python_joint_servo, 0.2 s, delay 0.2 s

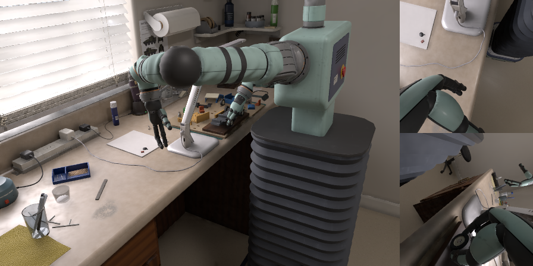R joints 27 38 -54 133 55 -80 5, 303 -29 51, 38 -1 -92, 1 100 -1, 18, tips 13 18 105, 13 58 105, 6 37 53. L joints 68 91 -74 115 134 -114 46, 300 398 171, -71 41 -57, -49 29 82, 81, tips 13 10 103, 18 -89 104, 3 -90 105. Torso joints 348. Base. Camera -273 1112 612, 49 -76 -43, -85 -52 -4
right.servo_j([0.473, 0.656, -0.951, 2.326, 0.967, -1.396, 0.081])
right.gripper.move(0.018)
right.move_thumb(0.013, 0.018, 0.105)
right.move_index(0.013, 0.058, 0.105)
right.move_middle(0.006, 0.037, 0.053)
left.servo_j([1.184, 1.581, -1.297, 1.999, 2.347, -1.985, 0.802])
left.gripper.move(0.081)
left.move_thumb(0.013, 0.010, 0.103)
left.move_index(0.018, -0.089, 0.104)
left.move_middle(0.003, -0.090, 0.105)
torso.move(0.348)
base.move(0.000, 0.000, 0.000)

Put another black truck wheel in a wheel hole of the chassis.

right.servo_j([0.481, 0.638, -0.961, 2.316, 0.962, -1.433, 0.096])
right.gripper.move(0.002)
right.move_thumb(0.014, 0.030, 0.102)
right.move_index(0.014, 0.046, 0.103)
